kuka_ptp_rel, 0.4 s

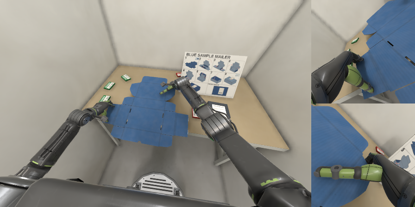R joints 59 -1 -41 41 17 -52 26, 708 -50 34, 10 1 -100, 99 11 10, 78, tips 111 -11 66, 23 80 105, 5 84 111, -14 79 106, -32 69 91. L joints -6 45 1 111 34 -48 14, 472 361 24, 26 -2 -96, -96 6 -27, 94, tips 15 10 124, 21 -97 127, 4 -102 125, -12 -103 122, -28 -100 105. Torso joints 418. Base. Head 7 49. Camera 99 10 585, 65 8 -75, 12 -99 0

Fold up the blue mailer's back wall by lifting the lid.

R: PTP_REL {A1 -2.73, A2 1.55, A3 -0.33, A4 5.58, A5 -1.21, A6 -2.26, A7 1.68}
R: GRIP(77.7)
L: PTP_REL {A1 3.77, A2 1.07, A3 -2.64, A4 -1.48, A5 1.82, A6 -5.25, A7 0.39}
L: GRIP(92.1)
L: SET_index({index_x -0.1, index_y -0.1, index_z 0.4})
